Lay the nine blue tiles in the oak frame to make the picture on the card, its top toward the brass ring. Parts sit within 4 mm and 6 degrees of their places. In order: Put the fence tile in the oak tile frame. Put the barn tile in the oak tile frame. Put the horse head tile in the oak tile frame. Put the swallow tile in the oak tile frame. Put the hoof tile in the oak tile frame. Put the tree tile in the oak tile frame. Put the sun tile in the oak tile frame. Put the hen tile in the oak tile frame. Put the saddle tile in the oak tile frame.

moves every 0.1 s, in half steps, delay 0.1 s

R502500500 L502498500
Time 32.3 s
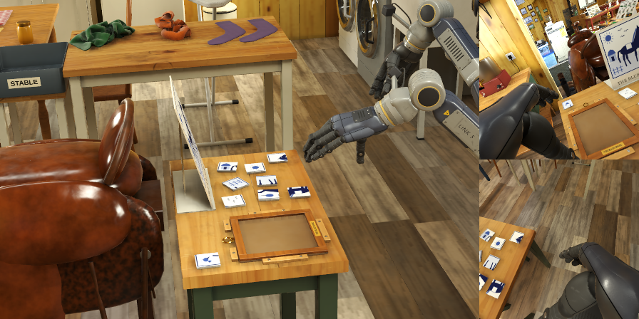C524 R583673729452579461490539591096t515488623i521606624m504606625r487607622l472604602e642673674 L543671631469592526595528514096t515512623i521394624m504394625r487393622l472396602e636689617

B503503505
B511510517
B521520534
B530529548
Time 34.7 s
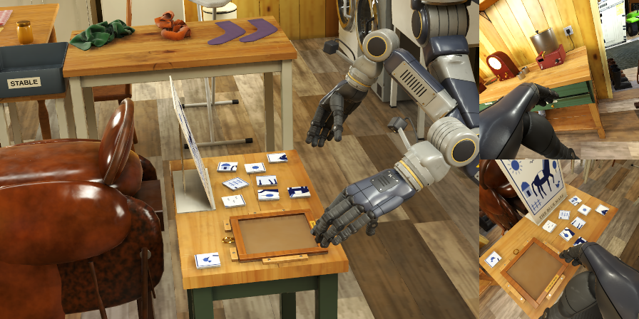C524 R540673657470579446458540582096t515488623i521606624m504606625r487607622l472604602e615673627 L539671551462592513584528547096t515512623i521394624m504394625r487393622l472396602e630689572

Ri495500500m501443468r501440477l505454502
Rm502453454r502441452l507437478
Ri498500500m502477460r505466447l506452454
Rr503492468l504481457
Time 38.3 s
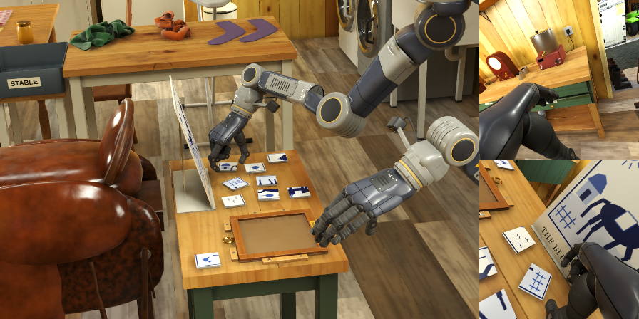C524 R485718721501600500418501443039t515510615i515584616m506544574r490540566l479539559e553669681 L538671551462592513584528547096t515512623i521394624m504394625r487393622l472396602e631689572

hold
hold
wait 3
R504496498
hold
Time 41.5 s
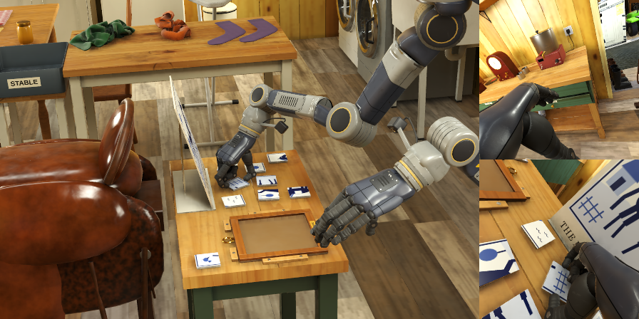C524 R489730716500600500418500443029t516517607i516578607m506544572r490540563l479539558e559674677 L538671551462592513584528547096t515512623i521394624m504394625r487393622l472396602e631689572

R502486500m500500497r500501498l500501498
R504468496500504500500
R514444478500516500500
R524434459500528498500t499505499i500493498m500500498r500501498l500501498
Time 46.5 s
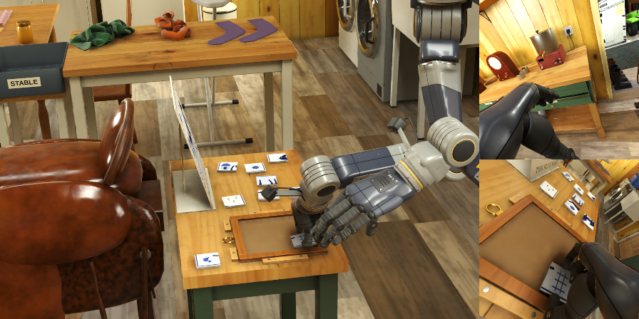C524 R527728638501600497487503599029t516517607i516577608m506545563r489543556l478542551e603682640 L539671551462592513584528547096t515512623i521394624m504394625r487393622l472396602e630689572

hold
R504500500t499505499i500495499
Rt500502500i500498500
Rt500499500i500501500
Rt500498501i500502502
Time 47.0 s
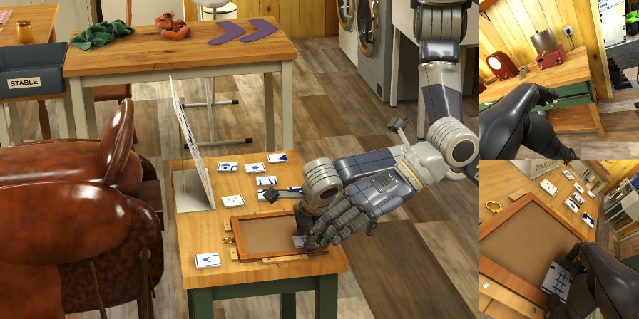C524 R527728637501600497487503599029t517517607i516578608m506545563r489543556l478542551e604682641 L538671551462592513584528547096t515512623i521394624m504394625r487393622l472396602e630689572

Rt499497501i499503503
hold
hold
Rt500498501i500500499
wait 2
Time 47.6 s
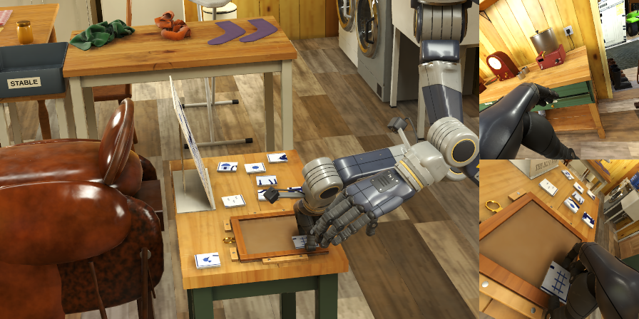C524 R528728637501600497487503599033t516514608i515580610m506545563r489543556l478542551e604682641 L538671551462592513584528547096t515512623i521394624m504394625r487393622l472396602e630689572

R502486500
R501468506t500495505i500502504m500500501r500500501l500500501e501494490
R488456539501502506500t499497504m500499505r500500502l501498503
R476452575499506510500t499499503m500498507r500498506l501497504
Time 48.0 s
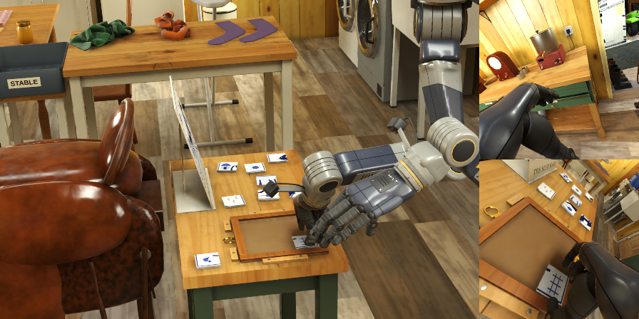C524 R527723638500600497487503599037t516511611i515582612m506545564r489543557l478542552e604682640 L538671551462592513584528547096t515512623i521394624m504394625r487393622l472396602e630689572

R470466596499506512500m500499507r500499504l500499504
R467482602500506514500m500500506l500500503
R465492604500506514500r500500502l500500503
R465498602500506514500e490510523
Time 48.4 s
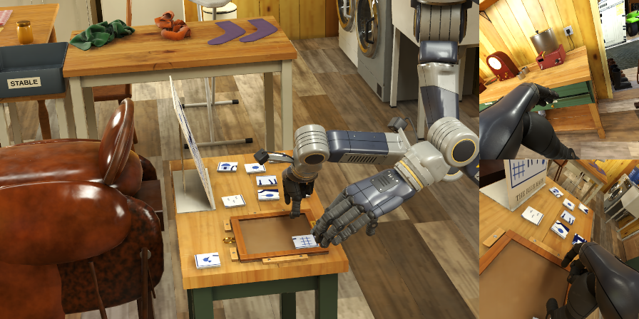C524 R519717659490599497492503600037t515511613i516582613m506543572r490542562l478540556e603685646 L539671551462592513584528547096t515512623i521394624m504394625r487393622l472396602e631689572

R467500600502506516500m500500501r500500502e490506519
R467500600502506516500r500500502l501500501
R467500602500506516500l501500501
R467500602500506516500
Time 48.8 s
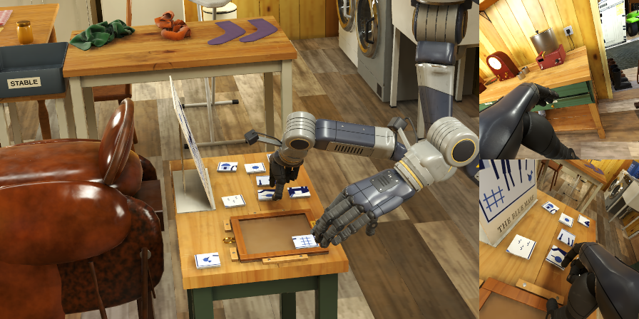C524 R511717682480598497496502600037t515511613i516582613m506543574r490541564l478540558e600686650 L538671551462592513584528547096t515512623i521394624m504394625r487393622l472396602e631689572

R467500602502506516500r500499501
R465500600502506516500
R465498600502506516500
R465498600502506516500r500500501
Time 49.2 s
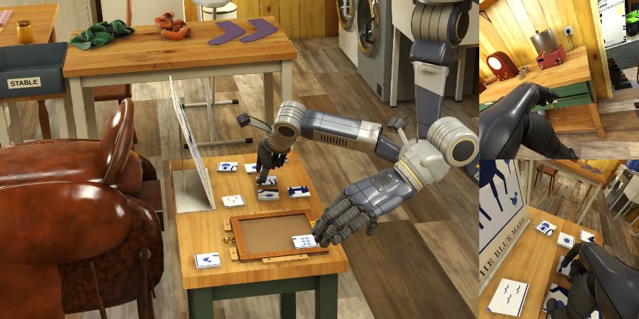C524 R503717705469595499500502600037t515511613i516582613m506543574r490540565l479540559e593686652 L538671551462592513584528547096t515512623i521394624m504394625r487393622l472396602e631689572

R465500600502506516500
R467502600502506516500
R466504598502506516500
R466508594504506516500e434478521
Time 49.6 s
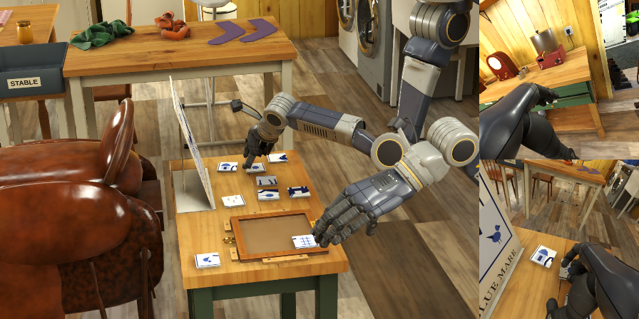C524 R494718727459591501505501600037t515511613i516582613m506543574r490541566l479540559e580683654 L538671551462592513584528547096t515512623i521394624m504394625r487393622l472396602e631689572

R474508573503506512500e448482520
R483504546503504508500
R492500521
R498498504
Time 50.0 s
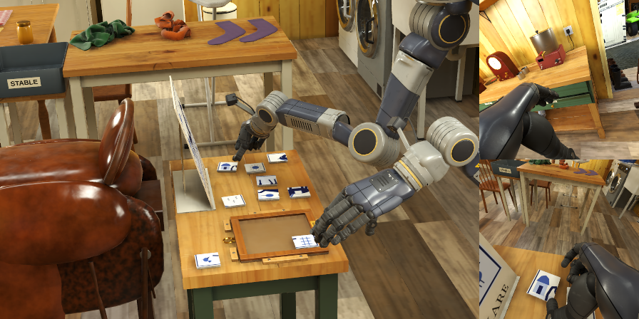C524 R489719742453588504508500600037t515511613i516582613m506543574r490541566l479540559e569679659 L538671551462592513584528547096t515512623i521394624m504394625r487393622l472396602e630689572

R502498498500500502500
hold
hold
hold
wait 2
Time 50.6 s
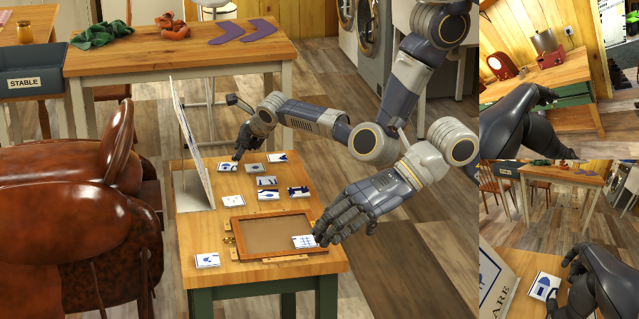C524 R489719742452588504508500600037t515511613i516582613m506543574r490541566l479540559e569679659 L538671551462592513584528547096t515512623i521394624m504394625r487393622l472396602e630689572

R502498498
hold
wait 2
R484518500
R466538500500502500500
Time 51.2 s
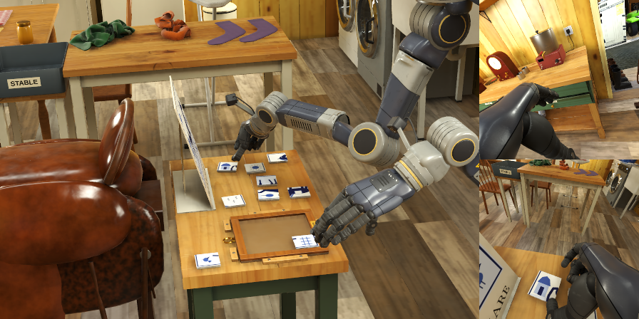C524 R489719742452588504508500600037t515511613i516582613m506543574r490541566l479540559e569679659 L538671551462592513584528547096t515512623i521394624m504394625r487393622l472396602e630689572

R470538501
R484528502
R496518500
R502510498t500503495i500496494
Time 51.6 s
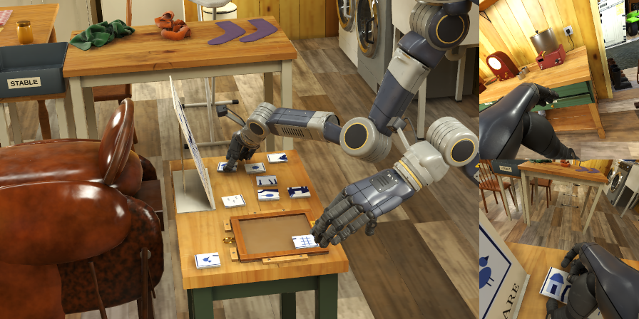C524 R482727742452588504509500600037t515511613i516582613m506543574r490541566l479540559e564677661 L538671551462592513584528547096t515512623i521394624m504394625r487393622l472396602e630689572

R502506500t501505494i501495494
R500506500i501495495
R500504500t501504497i501496499
R500504500t501504499i500499500
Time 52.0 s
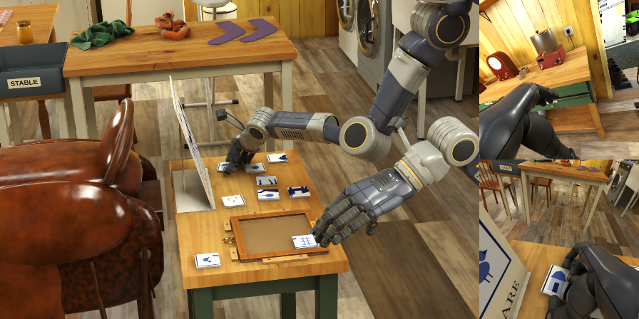C524 R482729742452588504509500600030t516515608i516578608m506543574r490541566l479540559e564677662 L539671551462592513584528547096t515512623i521394624m504394625r487393622l472396602e630689572

Rt500501500i500499500
Rt499503500i500496499m500500498r500500498l500500499
Rm500500497r500500497l500500497
Rm500500497
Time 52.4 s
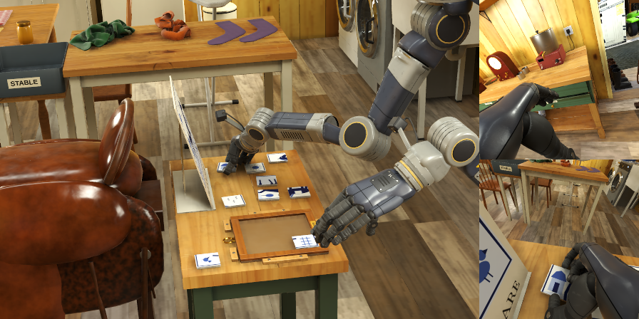C524 R482730742452588504509500600029t516516607i516577607m506543573r490541565l479540559e564677662 L539671551462592513584528547096t515512623i521394624m504394625r487393622l472396602e630689572

R502500500t500504499i501495499m500500497r500500497
R502486500t500505499i501494499m500500497r500500497l501501498
R503468494500498500500m500500497l501501498
R511448471500484500500t500507498i501492498m500500497r500500497l501501498
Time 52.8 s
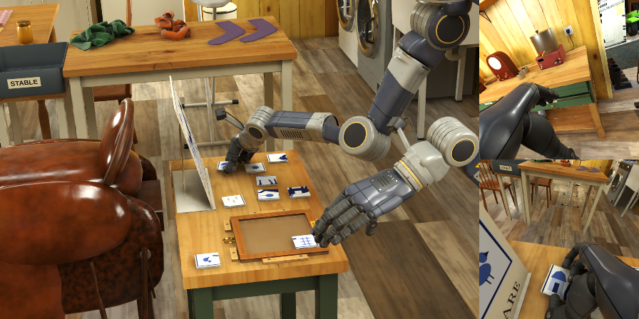C524 R482728742452588504508500600029t516516607i516577607m506544569r490540561l479540555e564677662 L538671551462592513584528547096t515512623i521394624m504394625r487393622l472396602e630689572

R522438443498470500500
R527452429498464500500m500500497r500501497l500500498
R524476427498462500500
R522492427498462500500
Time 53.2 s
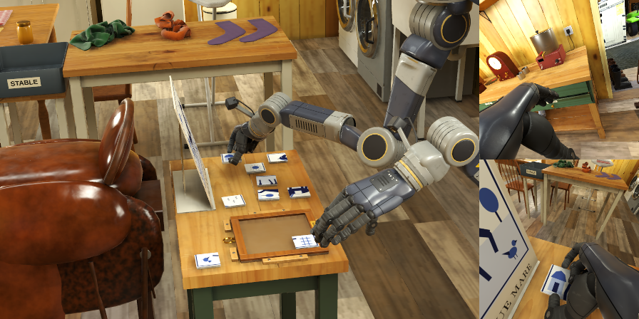C524 R486717729452588493487501599029t517517607i516578608m506544566r490541559l479541553e573681658 L539671551462592513584528547096t515512623i521394624m504394625r487393622l472396602e630689572

R522498427498462500500m500501498r500501498l500501498
R524500427498462500500
R524500427498462498500
R524498427498462498500m500501499r500501499
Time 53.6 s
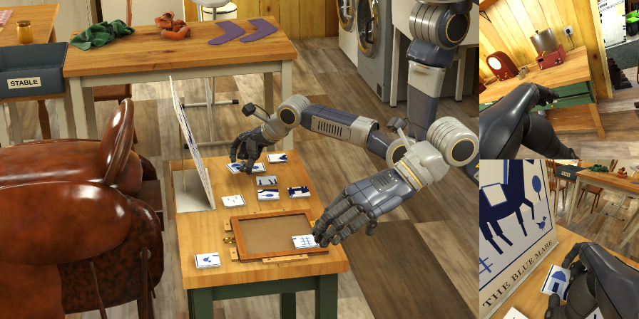C524 R491717713457588479459501591029t517517607i516578608m506544563r490542556l478542551e590688660 L538671551462592513584528547096t515512623i521394624m504394625r487393622l472396602e630689572

R524498425498462500500
R524500427498462500500
R524500427498462498500
R522500427498462498500
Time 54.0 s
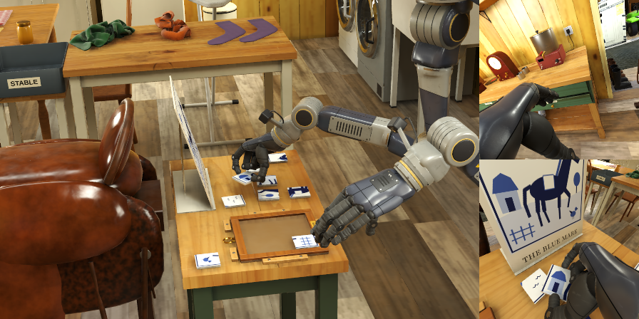C524 R496717696465588467435502576030t517517607i516578608m506545563r490543556l478542551e603690668 L538671551462592513584528547096t515512623i521394624m504394625r487393622l472396602e630689572

R522500427498462498500
R522500427498462498500
R522498427498462498500
R522498427498462498500
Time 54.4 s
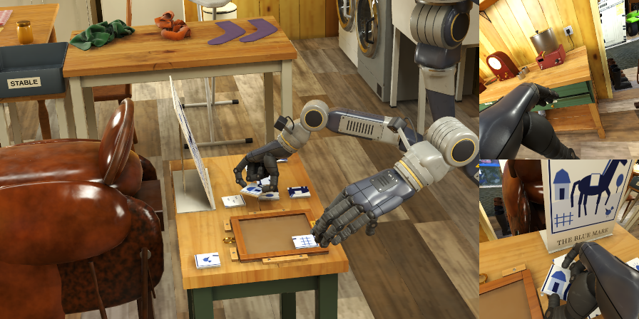C524 R501717679477588458416504554030t517517607i516578608m506545563r490543556l478542551e610690674 L538671551462592513584528547096t515512623i521394624m504394625r487393622l472396602e630689572

R522498425498462500500
R522498425498462500500
R522500427500464498500
R522498427500464498500
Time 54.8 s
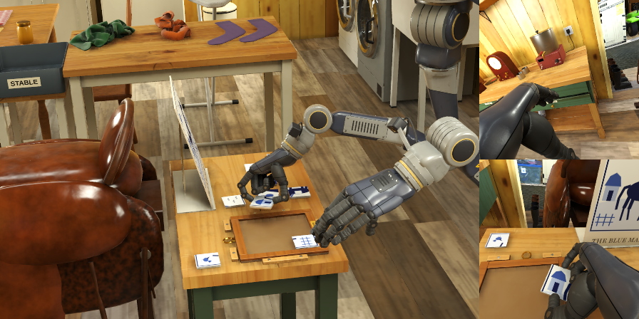C524 R506717662491588453404505528030t517517607i516578608m506545563r490543556l478542551e612690676 L538671551462592513584528547096t515512623i521394624m504394625r487393622l472396602e630689572

R522500425498462498500
R522510425498462498500
R521516429500464498500
R516518446500474498500
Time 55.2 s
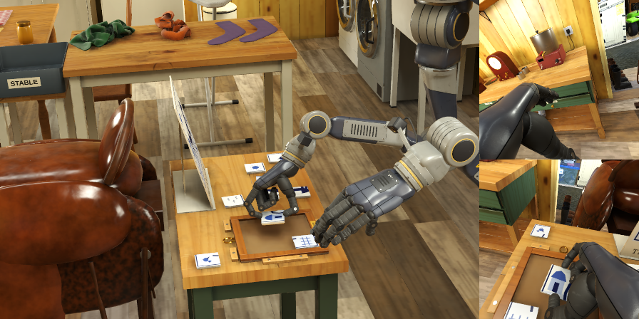C524 R511719645506587452400507499030t517517607i516578608m506545563r490543556l478542551e610690675 L538671551462592513584528547096t515512623i521394624m504394625r487393622l472396602e630689572

R510514465500482500500
R506508483
hold
hold
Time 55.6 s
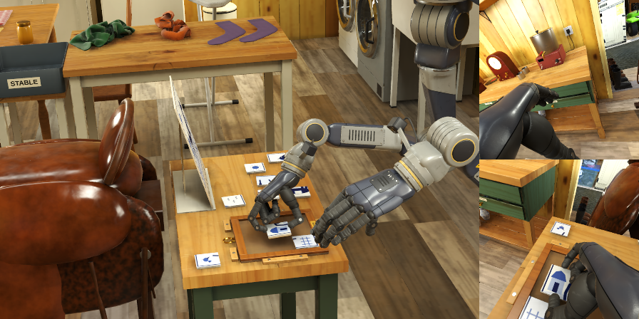C524 R513722639512588453401507488030t517517607i516578608m506545563r490543556l478542551e609691674 L538671551462592513584528547096t515512623i521394624m504394625r487393622l472396602e630689572

hold
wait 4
R507508487500498500500t498507498i501491498
R509516473
R508516477498498500500
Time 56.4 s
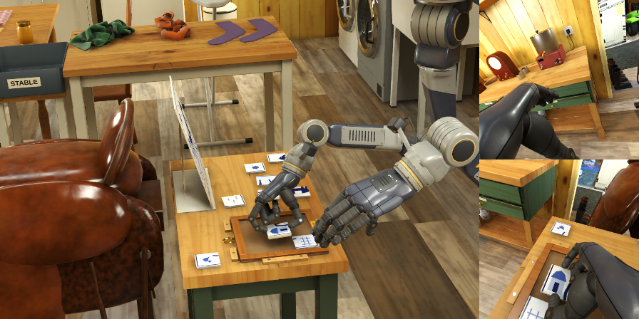C524 R514722638512587453401507487030t516517607i516578608m506545563r490543556l478542551e609690674 L538671551462592513584528547096t515512623i521394624m504394625r487393622l472396602e630689572

R503514492
R502516498
R504516500
R508510497
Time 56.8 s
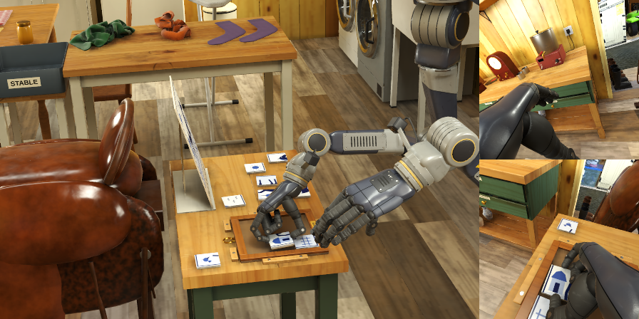C524 R514726635513587453401507487029t515517607i516578608m506545563r490543556l478542551e610690675 L538671551462592513584528547096t515512623i521394624m504394625r487393622l472396602e630689572

R510502495
hold
R504500498t501505499i501493498
Rt500501500i500497500
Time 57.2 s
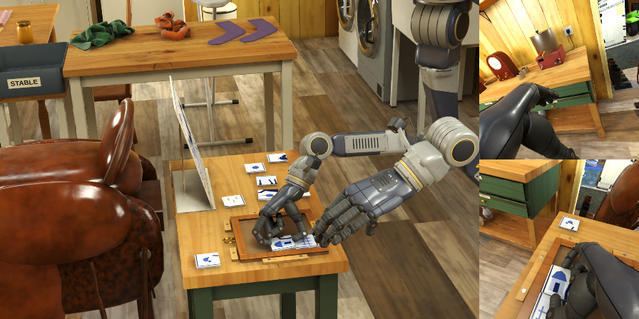C524 R515728634512587452401507487029t515517607i516578608m506545563r490543556l478542551e611690677 L538671551462592513584528547096t515512623i521394624m504394625r487393622l472396602e630689572

Rt500499500i500501501
Rt499498501i500502504
hold
hold
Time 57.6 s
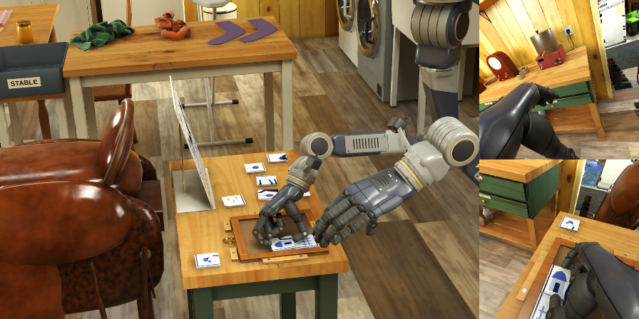C524 R515728634513587452401507487031t515516608i516579609m506545563r490543556l478542551e611690677 L538671551462592513584528547096t515512623i521394624m504394625r487393622l472396602e630689572

hold
hold
R502486502t499498500
R501468508500502500500t498495503i499503504
R492454539500516502500t499495504m500499502r500499501l500499501
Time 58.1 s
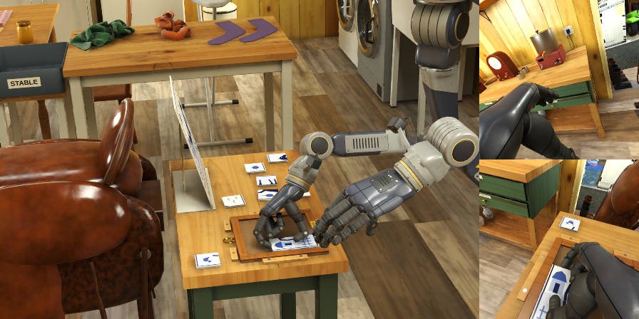C524 R515727634513587453401507486033t514515608i516580612m506545563r490543556l478542551e611690676 L538671551462592513584528547096t515512623i521394624m504394625r487393622l472396602e630689572

R486452572500528502500t500497504i499501501m500499505r500497503
R485466588500534502500t501499503i500500499m500499506r500498506l501498505
R488484594500536502500m500500506l501499504
R490494594502538502500m500500506e518496518
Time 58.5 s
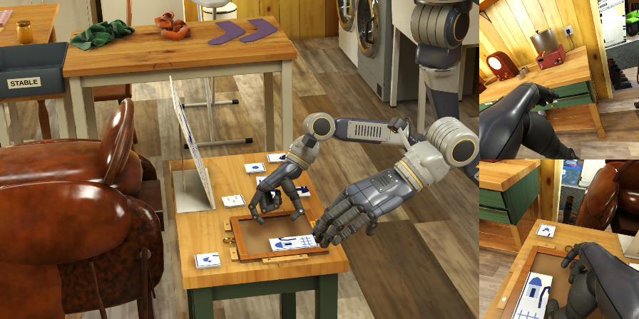C524 R512718647503587451400506505038t514510613i515582614m506544567r490540559l478540553e613690678 L538671551462592513584528547096t515512623i521394624m504394625r487393622l472396602e630689572

R492498593502538500500t501500500m500499505r500500502l501498503e516496518
R496500591500536502500r500500502l500499503e515496512
R498500591500536502500m500500502r500500502e515496508
R500500593502536502500r500500502
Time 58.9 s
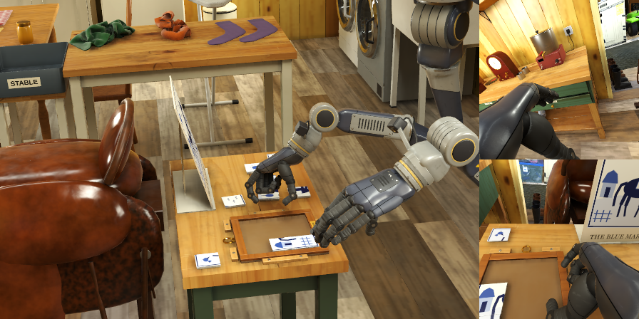C524 R509717668488588453406505533037t515511613i515583614m506543573r490540563l479538557e617689681 L538671551462592513584528547096t515512623i521394624m504394625r487393622l472396602e630689572

R502498592502536502500r500500502l500500501
R506498594502538502500r500500502l500500501
R510500591502536502500
R512500591502536500500
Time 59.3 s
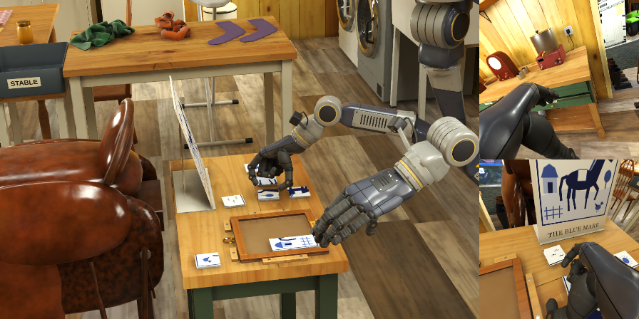C524 R509717689475588459419504558038t515511613i515583614m506544574r490540565l478539559e619689682 L538671551462592513584528547096t515512623i521394624m504394625r487393622l472396602e630689572

R514498593502538500500
R516498593502536502500
R518500595502536502500
R520500592502536500500
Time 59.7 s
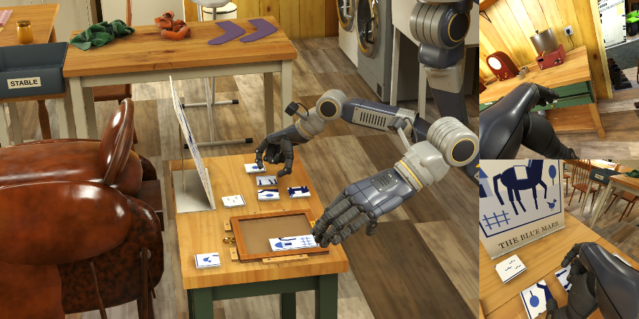C524 R511717710464588469438503578038t515511613i515583614m506544574r490540566l478539559e618689679 L538671551462592513584528547096t515512623i521394624m504394625r487393622l472396602e630689572

R524498592502538500500
R526498594502538500500
R528500596502536500500
R532504595502536500500
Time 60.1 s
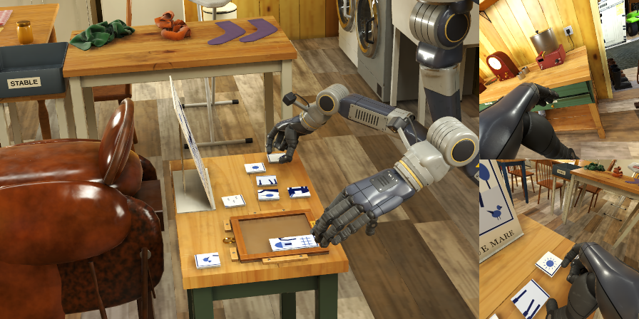C524 R516717732457588481463502593038t515511613i515583614m506544574r490540566l478539559e610690672 L538671551462592513584528547096t515512623i521394624m504394625r487393622l472396602e630689572

R532508591504536500500
R526508570504528500500e438492481
R519506546502518500500
R510502521
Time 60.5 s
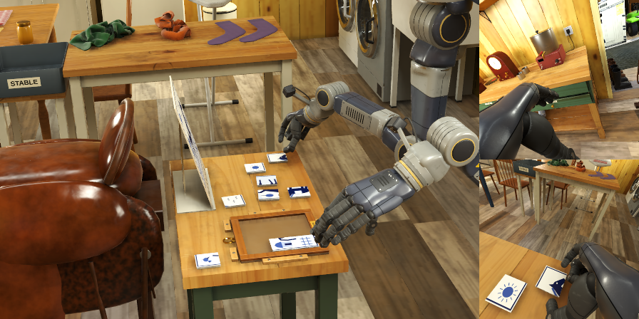C524 R522719751454588493487501599038t515511613i515583614m506544574r490540566l478539559e595689667 L538671551462592513584528547096t515512623i521394624m504394625r487393622l472396602e630689572

R505498506
hold
hold
hold
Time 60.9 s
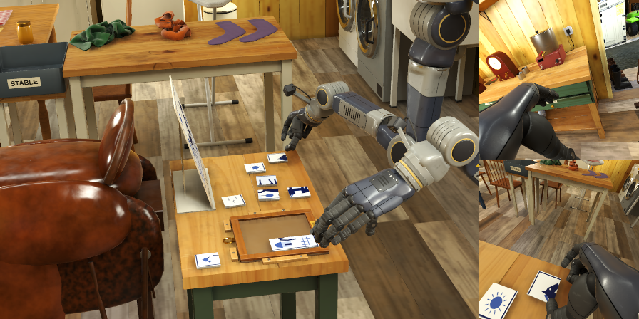C524 R523719754454589495490500600038t515511613i515583614m506544574r490540566l478539559e593689666 L538671551462592513584528547096t515512623i521394624m504394625r487393622l472396602e631689572

R482520498500502500500
R465540496
R469538495
R483528496
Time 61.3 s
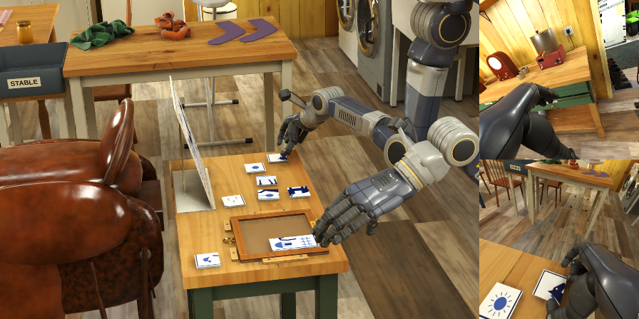C524 R519724754454589495491500600038t515511613i515583614m506544574r490540566l478539559e589688665 L539671551462592513584528547096t515512623i521394624m504394625r487393622l472396602e631689572

R494516499
R500510500t500504495i500496494
R502508500t501505493i501495493
R500508500t501505494
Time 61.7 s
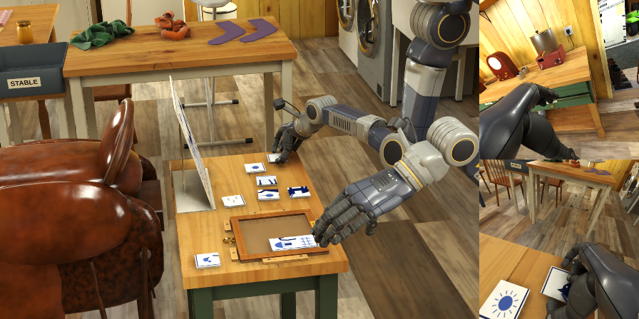C524 R516728753454589496491500600036t515511612i515581613m506544574r490540566l478539559e588688665 L538671551462592513584528547096t515512623i521394624m504394625r487393622l472396602e631689572

R498506500t501504497i501496498
Rt500501500i500498500
R502502498t500502500i500497500m500500499
Rt500504499i501495499m500500497r500500498l501501498
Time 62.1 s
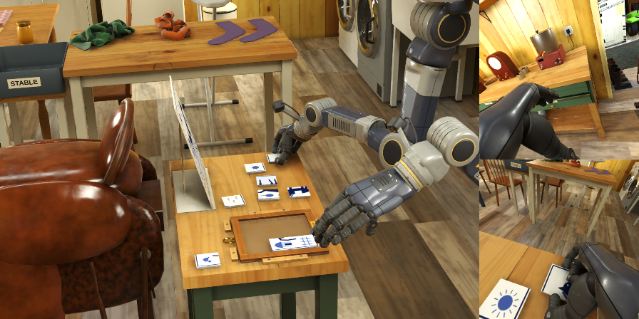C524 R516730753454589496491500600029t516516607i516578607m506544574r490540566l478539559e588688665 L538671551462592513584528547096t515512623i521394624m504394625r487393622l472396602e631689572

R502502500500500500500r500500497
Rm500500497l501501497
R502498500i500495499m500500497r500500497
R502486500t499504499i500494499m500500497r500500497l500500498
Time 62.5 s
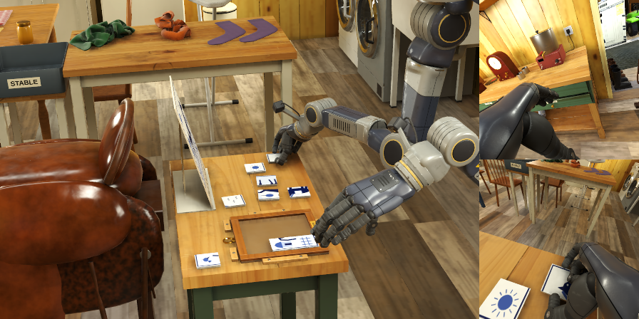C524 R516730753454588496491500600029t517517607i517578608m506544571r490540564l479540557e588688665 L538671551462592513584528547096t515512623i521394624m504394625r487393622l472396602e631689572

R499470494t499505499i500493498m500500497r500500497l500500498
R496452464t499506499i501492498m500500497r500500497l500500498
R493444430
R488454409502498500500t500507498m500500497r500501497l500501498
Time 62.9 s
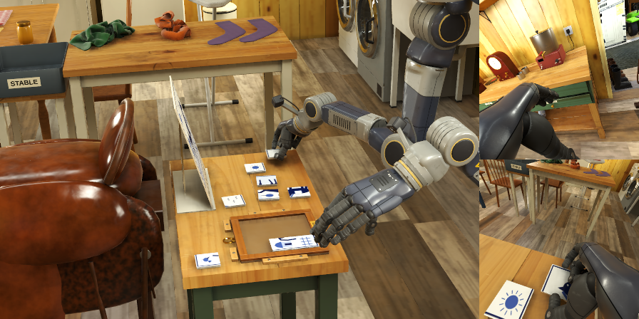C524 R515724750454589496491500600029t516517607i516578608m506544567r490540560l479540554e590688664 L538671551462592513584528547096t515512623i521394624m504394625r487393622l472396602e631689572

R487472401
R487486399
R487496397500498500500m500501498r499501499l500501498
R485500397
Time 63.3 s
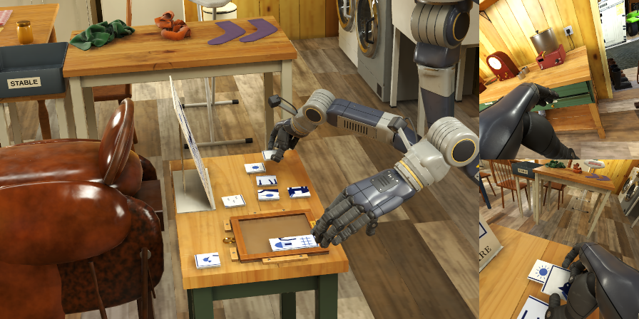C524 R512717729454589497491499600029t516517607i516578608m506544565r490541558l479541552e608690671 L539671551462592513584528547096t515512623i521394624m504394625r487393622l472396602e631689572

R485500395
R486500393500498500500r500501499
R487500395
R487500397
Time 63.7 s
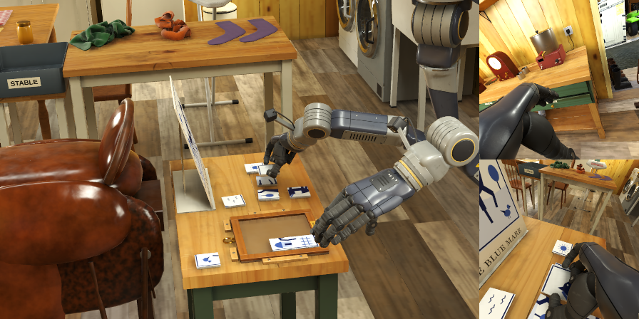C524 R508717706454589497490498599029t516517607i516578608m506545563r490542557l478542551e612690678 L538671551462592513584528547096t515512623i521394624m504394625r487393622l472396602e630689572

R487498397500498500500
R485498397
R485502397
R487512399500498500500
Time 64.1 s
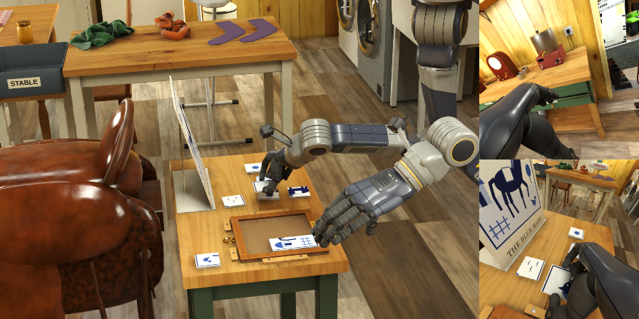C524 R505717683454589497489497599029t516517607i516578608m506545563r490542556l478542551e608690671 L538671551462592513584528547096t515512623i521394624m504394625r487393622l472396602e630689572

R488520405
R490520429e485494453
R495514454
R500508478500498500500
